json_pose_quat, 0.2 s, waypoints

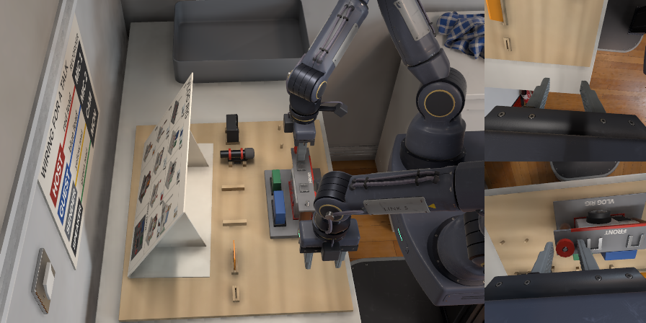R 401 -157 135, 0 -1 -100, 0 100 -1, 39. L 399 206 199, 0 0 -100, -100 0 0, 50. Base. Camera 596 826 1263, -3 -64 -77, -100 5 0
{"right": {"position": [0.401, -0.157, 0.135], "rotation": [0.001, -0.002, -1.000, 0.003], "gripper": 0.039}, "left": {"position": [0.399, 0.206, 0.199], "rotation": [0.001, 0.706, -0.708, 0.000], "gripper": 0.050}, "base": [0.000, 0.000, 0.000]}

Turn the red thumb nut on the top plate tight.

{"right": {"position": [0.401, -0.156, 0.135], "rotation": [0.001, -0.141, -0.990, 0.002], "gripper": 0.000}, "left": {"position": [0.398, 0.206, 0.199], "rotation": [-0.002, 0.705, -0.709, 0.001]}}
